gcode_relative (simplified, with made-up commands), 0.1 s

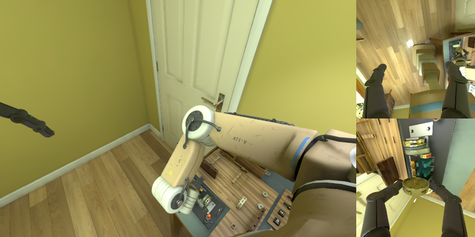R 311 -247 87, 34 -42 -84, -5 89 -46, 52, tips 0 -34 146, 0 34 146. L 400 161 530, 0 0 -100, 0 -100 0, 126, tips 0 75 146, 0 -74 147. Base. Head -30 40. Camera 90 -42 739, 66 -38 -65, -50 -87 0

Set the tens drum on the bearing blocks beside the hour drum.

T1 G91 G1 X-0.6 Y-0.4 Z-2.6 A0.0 B0.0 C0.0 S37.1
T2 G91 G1 X0.0 Y0.4 Z0.0
